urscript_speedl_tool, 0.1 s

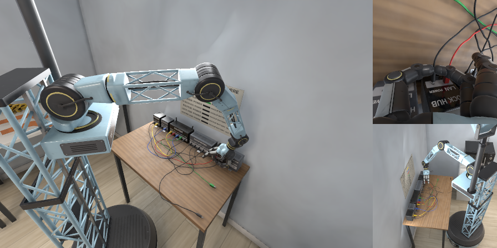R 250 845 811, -32 94 12, -77 -33 55, 0, tips 0 -14 158, 30 95 176, 0 7 160, -30 94 176. Base. Camera 881, 3 55 83, 100 -5 0

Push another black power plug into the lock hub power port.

speedl(in_tool([-0.011, -0.003, -0.003, 0.01, -0.08, -0.03]), a=5)
rq_move(255)
set_thumb([0.000, 0.000, 0.000])
set_index([0.000, 0.000, 0.000])
set_middle([0.000, 0.000, 0.000])
set_ring([0.000, 0.000, 0.000])
set_base([0.000, 0.000, 0.00])
